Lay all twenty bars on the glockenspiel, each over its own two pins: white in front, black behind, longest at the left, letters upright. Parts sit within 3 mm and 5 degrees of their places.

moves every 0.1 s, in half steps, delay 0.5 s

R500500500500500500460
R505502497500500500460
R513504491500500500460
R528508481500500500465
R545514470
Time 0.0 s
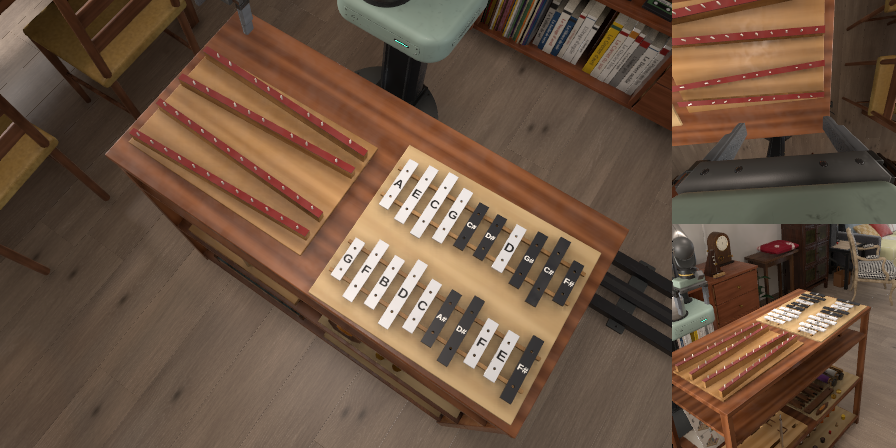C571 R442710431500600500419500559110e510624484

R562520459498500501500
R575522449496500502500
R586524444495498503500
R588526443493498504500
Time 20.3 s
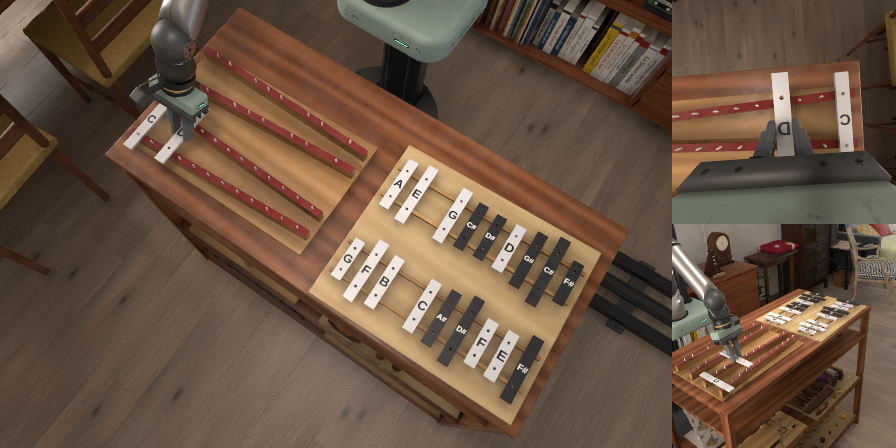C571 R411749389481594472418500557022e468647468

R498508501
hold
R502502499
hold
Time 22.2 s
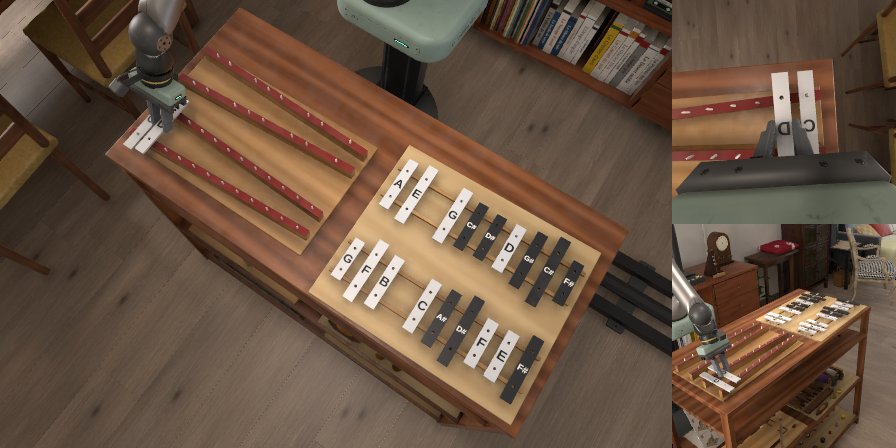C571 R399756397481594471417500556022e460652471

R500502500
hold
hold
R500502500500500500510
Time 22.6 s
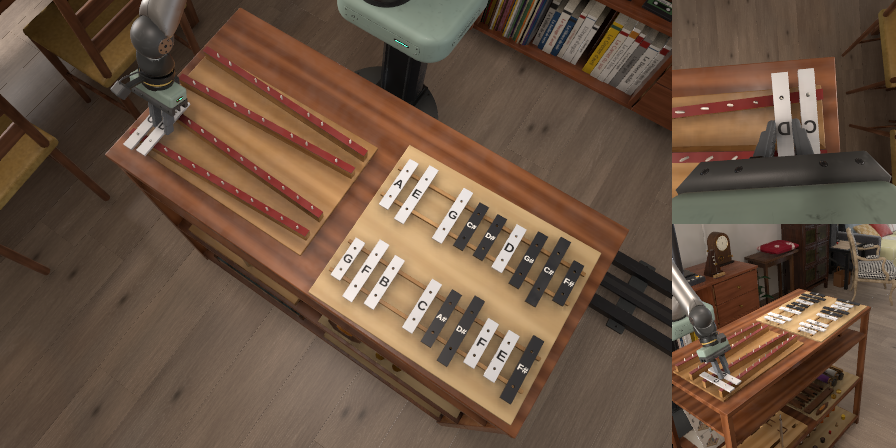C571 R399758397481594471417500556022e460653471

R500500500500500500507
R500500500
hold
R500496500
R500486500
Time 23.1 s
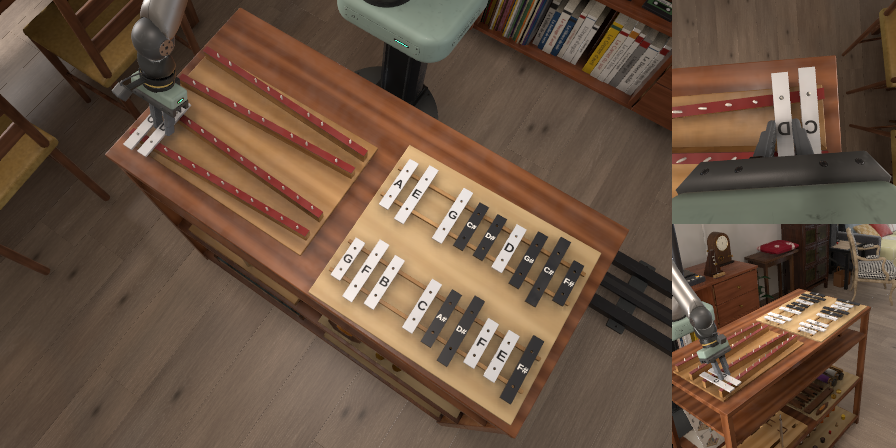C571 R399759397481594471417500556022e459653470

R506472499
R521460496
R544460488500500500506
R574470482e544462497
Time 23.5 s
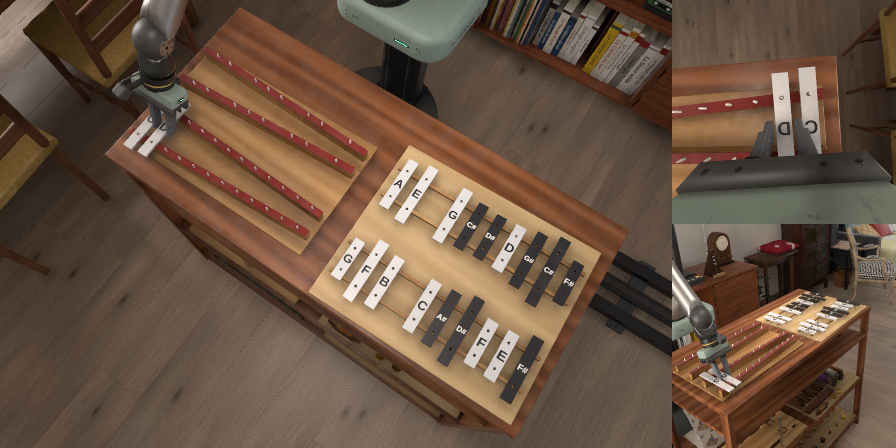C571 R399759397481594471417500556029e459653470

R594484478e552462491
R604492475e557464484
R606498474e558468481
R609500475e557472479
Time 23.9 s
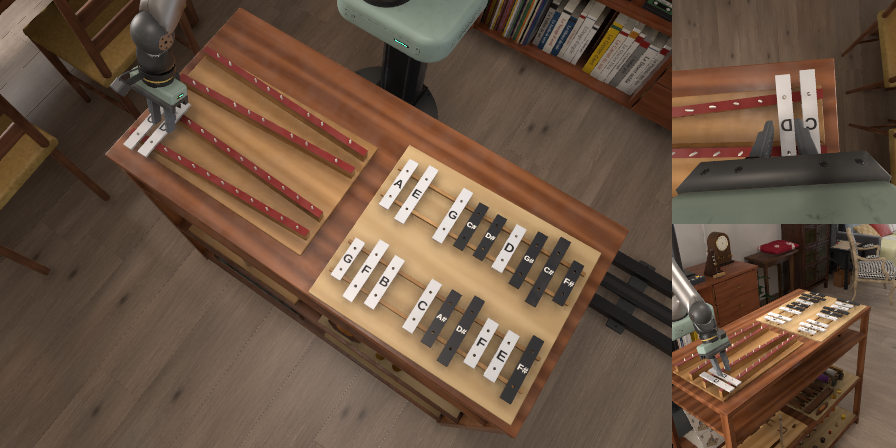C571 R401754397481594471417500556029e462650471

R609500475
R608500473
R608502473
R607500476
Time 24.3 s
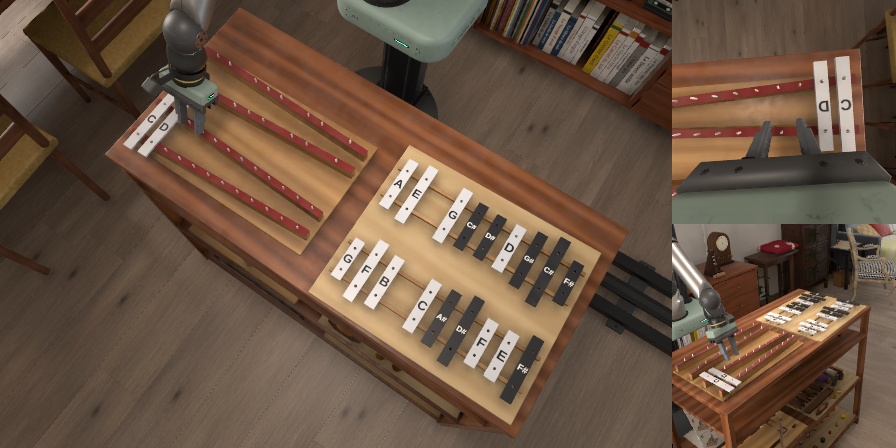C571 R420749392480594471417500556035e473642469

R607500476
R609500475
R608500473
R608500473
